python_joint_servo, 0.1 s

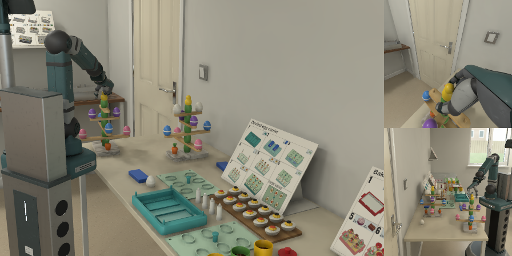R joints -20 -9 128 12 48, 496 198 297, 16 53 -83, 96 -28 1, 27, tips 15 18 124, 15 78 125, 6 43 77. Torso joints 576. Base. Camera -1127 -1309 745, 83 49 -27, 52 -86 3
arm.servo_j([-0.354, -0.161, 2.240, 0.213, 0.834])
arm.gripper.move(0.027)
arm.move_thumb(0.015, 0.018, 0.124)
arm.move_index(0.015, 0.078, 0.125)
arm.move_middle(0.006, 0.043, 0.077)
torso.move(0.576)
base.move(0.000, 0.000, 0.000)

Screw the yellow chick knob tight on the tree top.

arm.servo_j([-0.358, -0.136, 2.193, 0.276, 0.725])
arm.gripper.move(0.028)
arm.move_thumb(0.015, 0.017, 0.124)
arm.move_index(0.015, 0.076, 0.125)
arm.move_middle(0.006, 0.044, 0.075)
